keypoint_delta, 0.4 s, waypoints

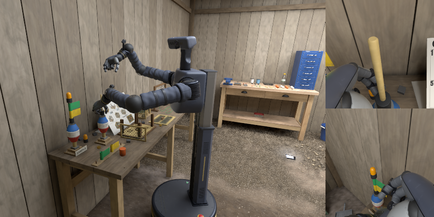R -341 133 1286, 4 76 -64, -100 0 -5, 33, tips 15 14 124, 15 79 125, 7 44 74, -10 40 66, -21 39 60. L -424 432 1308, 3 87 49, 100 -1 -4, 38, tips 15 -20 124, 24 -73 125, 6 -73 125, -10 -40 64, -21 -39 58. Base. Camera 1428, 1 29 96, 100 -2 0

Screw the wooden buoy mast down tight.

R500500500t499501500i500500500m500500500r500500500l500500500 L537499510421500518434499444t500500500i500500500m500500500r500500501l500500501
